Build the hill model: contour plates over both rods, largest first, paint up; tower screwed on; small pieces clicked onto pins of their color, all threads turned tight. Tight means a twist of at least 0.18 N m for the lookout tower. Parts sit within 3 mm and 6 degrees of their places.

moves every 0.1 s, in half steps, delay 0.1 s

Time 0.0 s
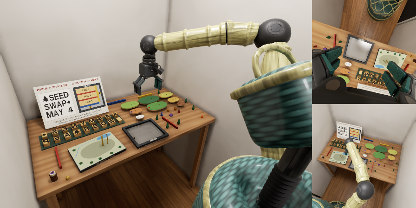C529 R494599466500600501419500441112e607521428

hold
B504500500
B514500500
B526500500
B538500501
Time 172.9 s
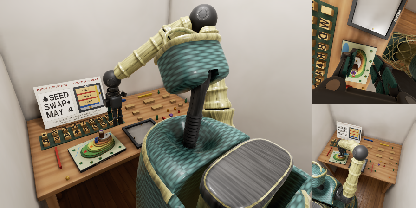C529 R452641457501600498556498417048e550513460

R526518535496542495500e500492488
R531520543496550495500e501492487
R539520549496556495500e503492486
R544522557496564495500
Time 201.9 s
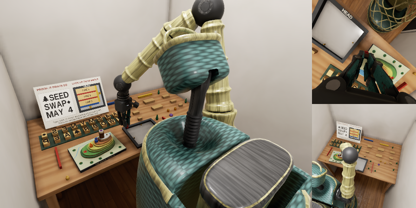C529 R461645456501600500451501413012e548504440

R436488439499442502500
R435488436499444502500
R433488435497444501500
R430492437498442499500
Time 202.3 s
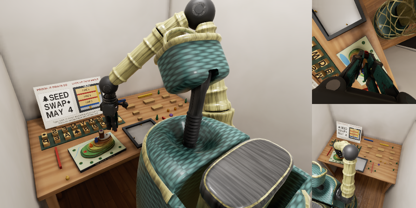C529 R445642441500600500498500400012e539508445

R419504452500442500500
R408518464499444502500
R402534474499444502500e413558545
R403548477499444502500
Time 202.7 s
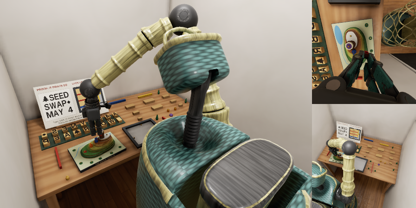C529 R426645432501600500540500408012e522518452

R410562481499450502500
R425572483499460502500
R454570488501476503500
R483562497
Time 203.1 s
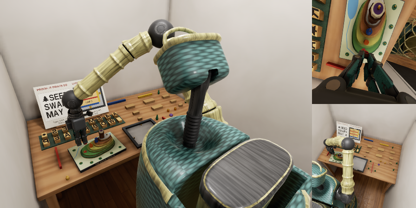C529 R411659428501600500565499424012e504531457

R500540500
R503522502
R501508503
R502504501
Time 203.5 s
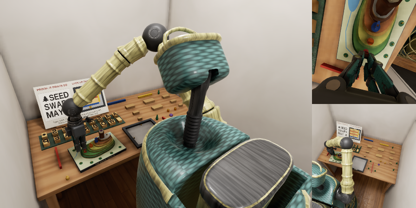C529 R410665428500600500565500424012e501533456

hold
hold
R500500500
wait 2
R500504500
R501508498
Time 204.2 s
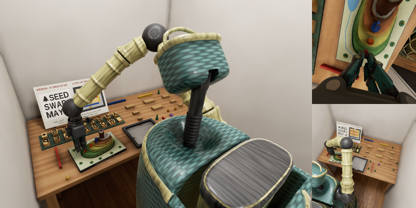C529 R410666428500600500565500424012e501533456

R501510498
R500508500
R500508500
R500508500
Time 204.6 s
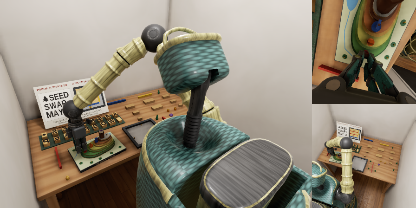C529 R411668428500600500565500424012e500534456

hold
hold
hold
R501508498
R501514498
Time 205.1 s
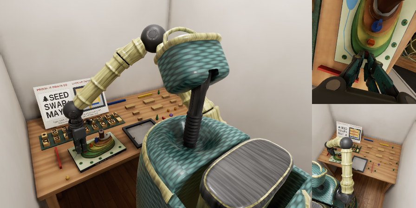C529 R411669428500600500565500424012e500534456

R500514500
R500514500
R500516500
hold
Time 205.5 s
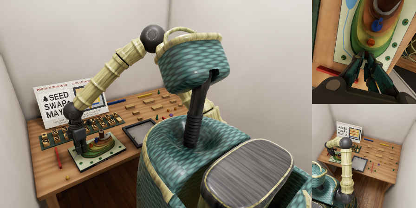C529 R411669428500600501565501424012e499534455

hold
R500506500
R500498500
hold
R500496500
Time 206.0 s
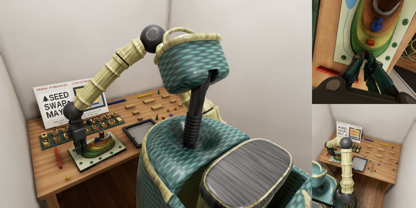C529 R411669428500600500565500424012e499534456

hold
hold
R500498500500500500513
R500494500e504504509
R501470498e516494509
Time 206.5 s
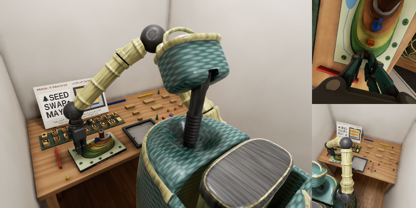C529 R411669428500600500565501424025e500534456

R498444495498498499500e526482503
R496434482500484500500e526482503
R494444467500470500523e516492504
R491470456500458500500e497506505
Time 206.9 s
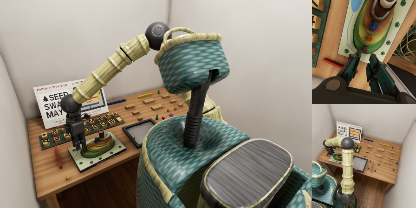C529 R410657424500600500574500432037e505531457

R488494452500450500500
R487508449500446500500
R488508452500448500500
R490510453498448499500
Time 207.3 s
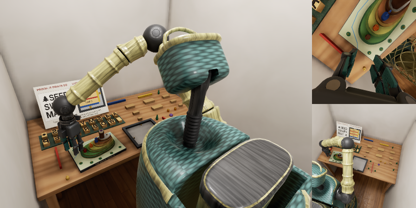C529 R408657414500600500594500465048e500535459

R491510451498448499500
R490514448500448500500
R489516446499450502500e469532503
R492526454500466500500e468530500
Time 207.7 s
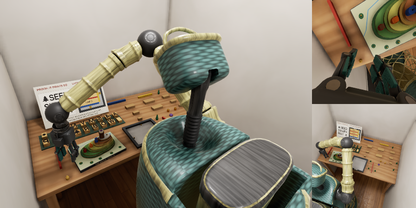C529 R405659403500600500600500504048e494542459

R494532467500484500500
R496528482
R499518493
R500508500
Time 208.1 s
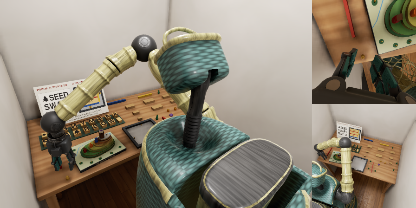C529 R404665398500600500599500511048e489545458

hold
R500500500
R500500500
hold
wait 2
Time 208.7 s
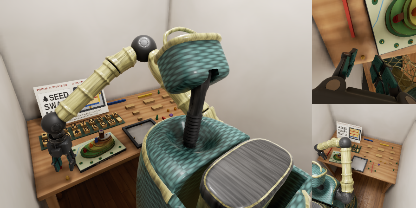C529 R404666398500600500599500511048e489545458

R500528500500500500476
R501554503
R501556503
R500540500
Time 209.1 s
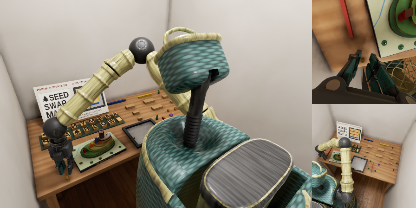C529 R404674399500600500599500511024e485549457

R501520498
hold
hold
R502500501500500500476
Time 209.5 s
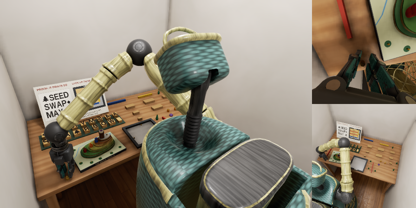C529 R404677398500600500599500511024e484550457

hold
R500500500
hold
R500496500
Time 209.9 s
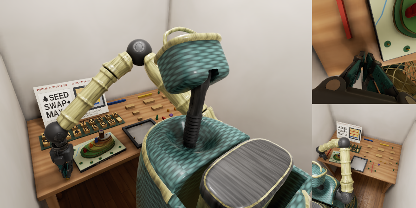C529 R404677399500600500599500511007e484550457

R500482500
R500464500e516490509
R500454500
R500456500
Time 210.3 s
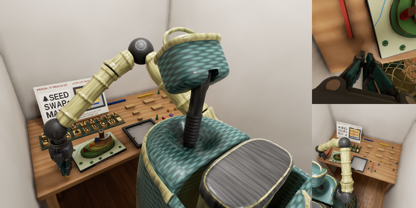C529 R404670399500600500599500511007e487547458

R501474498
hold
R500498500
hold
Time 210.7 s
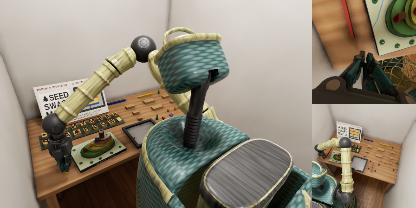C529 R404667399500600500599500511007e488546458

hold
hold
R519484520500508500500
R544468541500518500500
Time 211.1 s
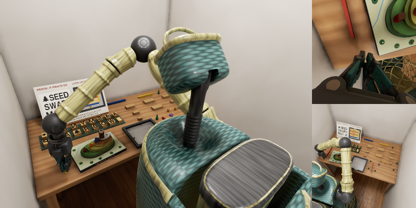C529 R406666400500600500600500508007e490544458

R565450560500530500500e580452534
R575446570500538500500
R579444576498544499500
R581446576499546497500
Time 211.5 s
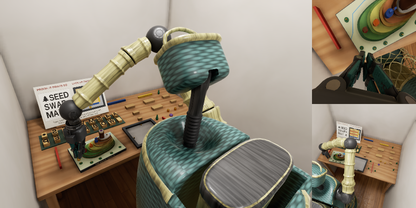C529 R421655415499600499598501481007e511533465

R584446579501548498500e609450518
R584448579501550498500e613454516
R584452579499548497500e613460511
R576454584499546497500e609468506
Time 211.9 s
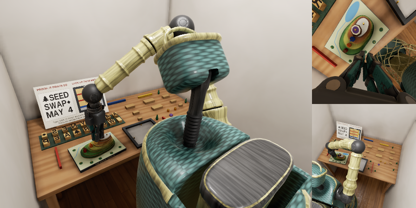C529 R439644432499600499585501448007e536522469

R543458595502544497500e580484509
R504470603502540497500
R481514586501528498500
R479554557501516498500
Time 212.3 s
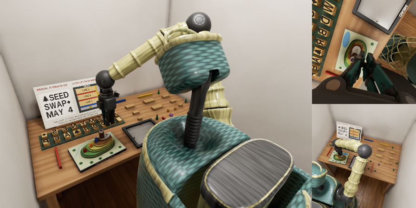C529 R443639452500600499568499426007e547522472

R487568527503508499500
R495560509
R500540500
R500520500
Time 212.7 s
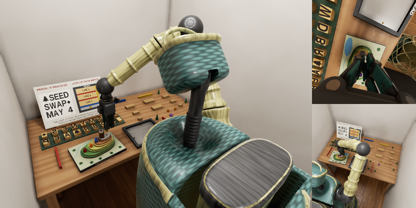C529 R442651455500600500565500424007e539525473

R500508500
R500506500
hold
hold
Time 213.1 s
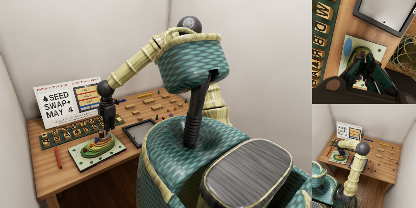C529 R442653456500600500565500424007e539525473

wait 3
R497502498
R497506498
R497508498
R499508497
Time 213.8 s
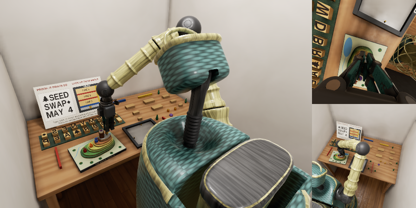C529 R441654455500600500565500424007e537525473

R501508498e498506508
R500508500
hold
R500502500
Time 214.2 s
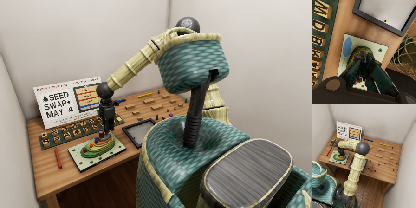C529 R441655455500600500565500424007e537526474

hold
hold
R500506500
R501512498
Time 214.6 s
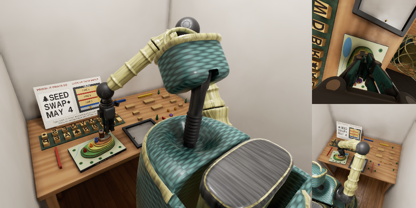C529 R441655455500600500565500424007e537526474

R500514500
R500518500
hold
hold
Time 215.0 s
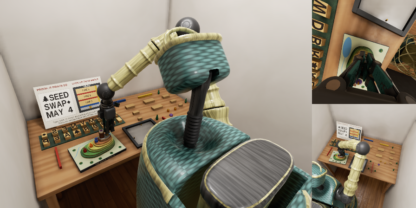C529 R442656455499600500565500424007e537527475

hold
R500506500
R500498500
R500496500
hold
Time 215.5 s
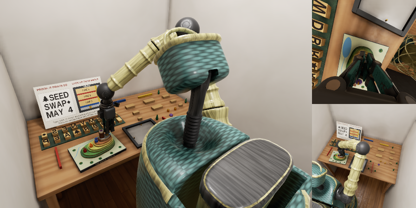C529 R442656455500600500565500424007e537526474

hold
R500498500500500500513
R500496500
R500478500
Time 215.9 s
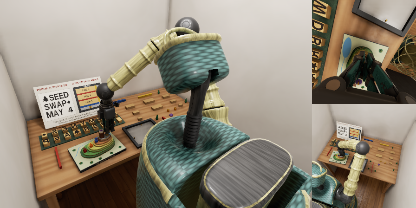C529 R442656455500600500565500424020e537526474

R498458499
R498442499
R501438498500500500528
R501446498
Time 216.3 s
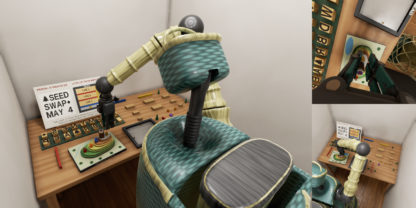C529 R442645455500600500565500424032e542523472

R500460500e521496503
R497478501e511500504
hold
R500500500
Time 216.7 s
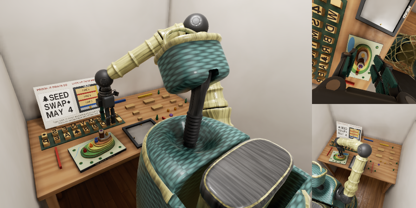C529 R441639455500600500565500424048e545522472

R501500498
R503500499
R510500506
R532498520500504500500
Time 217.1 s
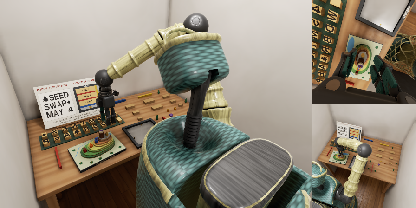C529 R442639456500600500565500424048e546522472

R560498536500508500500
R575500542500510500500e571488501
R570500535500508500500e565488498
R546500521500506500500e544492500
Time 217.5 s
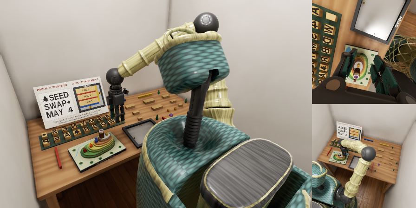C529 R456639464500600500560500420048e560520473

R520500509e519496499
hold
hold
hold
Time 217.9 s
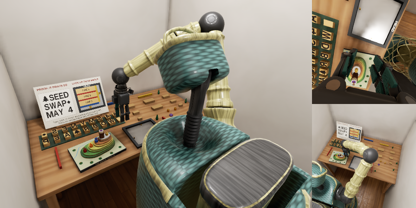C529 R459639465500600500559500419048e563520473

R529506514
R562512533
R590516548
R604520556e602522523
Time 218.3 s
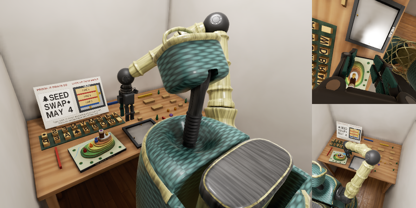C529 R471641471499600500559500419048e574521475

R608524556e611528523
R610528557e609532518
R612532558e608534513
R609534559e605538509
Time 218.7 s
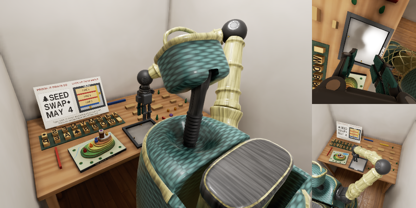C529 R495647484499600500559500419048e599528480

R607536558e604544506
R605540557e602548502
R602542555e594548500
R592542549e583546499
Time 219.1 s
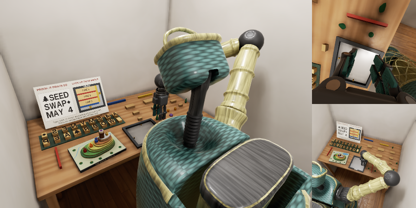C529 R518656497499600500559500419048e622539481

R569542537
R545540523
R519528511
R505516503
